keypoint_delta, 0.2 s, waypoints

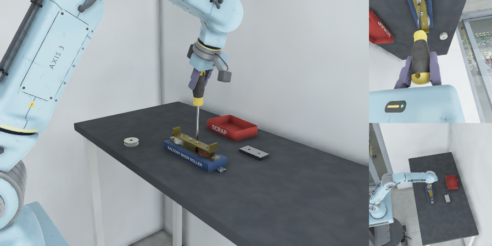R 26 190 848, -29 91 30, -71 0 -70, 32. Base. Camera 412, 0 33 94, 100 -1 0

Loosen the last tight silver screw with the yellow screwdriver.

R489494498495500486536500537 B500500500
